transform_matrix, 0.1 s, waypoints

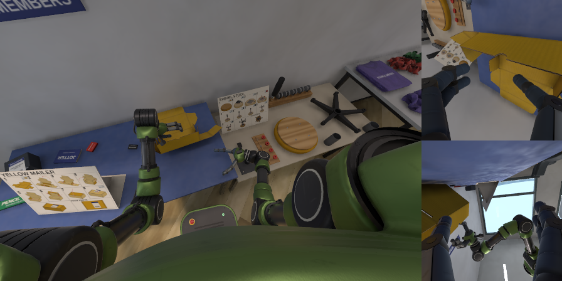R 403 -133 82, -10 99 -13, -99 -10 2, 126, tips 0 -76 146, 12 74 147, -12 74 146. L 562 88 219, 27 -57 -78, -1 81 -59, 68, tips 0 43 143, 12 -42 144, -12 -42 144. Base. Camera 98 -14 903, 48 -10 -87, -20 -98 0
right matrix: -0.002 -0.995 -0.103 0.403 -0.126 -0.102 0.987 -0.133 -0.992 0.015 -0.125 0.082; gripper: 0.126; thumb: 0.000 -0.076 0.146; index: 0.012 0.074 0.147; middle: -0.012 0.074 0.146
left matrix: -0.963 -0.013 0.269 0.562 -0.169 0.807 -0.566 0.088 -0.209 -0.591 -0.779 0.219; gripper: 0.068; thumb: 0.000 0.043 0.143; index: 0.012 -0.042 0.144; middle: -0.012 -0.042 0.144
base: 0.000 0.000 0.000

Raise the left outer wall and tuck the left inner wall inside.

right matrix: -0.003 -0.995 -0.101 0.403 -0.124 -0.100 0.987 -0.132 -0.992 0.015 -0.124 0.082; thumb: 0.000 -0.075 0.145; index: 0.012 0.074 0.146
left matrix: -0.964 -0.009 0.267 0.551 -0.164 0.807 -0.567 0.086 -0.210 -0.590 -0.779 0.202
